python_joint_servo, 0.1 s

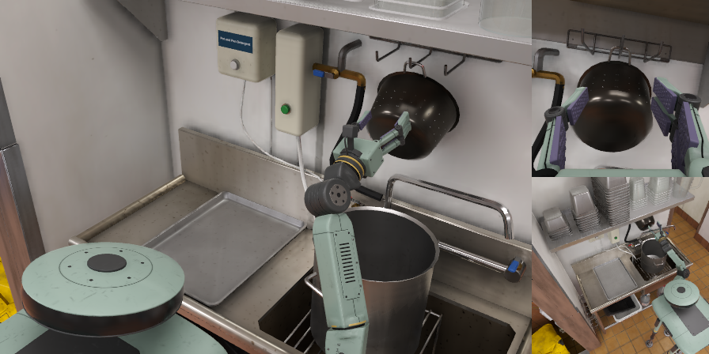R joints 68 104 -34 95 -130 51 30, 765 -181 527, 95 -3 32, -7 -99 13, 80. Torso joints 529. Camera -293 -601 1035, 71 49 -51, 57 -82 0
arm.servo_j([1.196, 1.810, -0.591, 1.660, -2.264, 0.889, 0.527])
arm.gripper.move(0.080)
torso.move(0.529)

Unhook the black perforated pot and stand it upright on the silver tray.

arm.servo_j([1.192, 1.797, -0.587, 1.674, -2.274, 0.896, 0.527])
torso.move(0.538)
